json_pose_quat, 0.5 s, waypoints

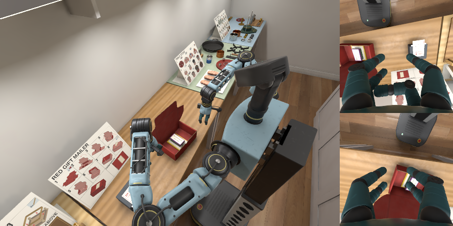R 330 -139 222, 1 0 -100, -32 95 0, 41, tips 19 -28 131, 19 29 131, -19 29 131, -19 -29 131. L 349 307 350, 0 0 -100, 0 100 0, 43, tips 19 28 132, 19 -31 131, -19 -28 131, -19 -27 85. Base. Camera -12 517 1059, 48 -49 -73, -76 -65 -7
{"right": {"position": [0.330, -0.139, 0.222], "rotation": [0.003, -0.163, 0.987, 0.000], "gripper": 0.041, "thumb": [0.019, -0.028, 0.131], "index": [0.019, 0.029, 0.131], "middle": [-0.019, 0.029, 0.131], "ring": [-0.019, -0.029, 0.131]}, "left": {"position": [0.349, 0.307, 0.350], "rotation": [0.002, -0.002, -1.000, 0.001], "gripper": 0.043, "thumb": [0.019, 0.028, 0.132], "index": [0.019, -0.031, 0.131], "middle": [-0.019, -0.028, 0.131], "ring": [-0.019, -0.027, 0.085]}, "base": [0.000, 0.000, 0.000]}

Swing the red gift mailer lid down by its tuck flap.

{"right": {"position": [0.333, -0.096, 0.312], "rotation": [-0.001, -0.443, 0.896, -0.001], "gripper": 0.005, "thumb": [0.019, -0.016, 0.129], "index": [0.019, 0.012, 0.128], "middle": [-0.019, 0.012, 0.128], "ring": [-0.019, -0.013, 0.127]}, "left": {"position": [0.349, 0.307, 0.351], "index": [0.019, -0.032, 0.131], "middle": [-0.019, -0.028, 0.132], "ring": [-0.019, -0.028, 0.085]}}
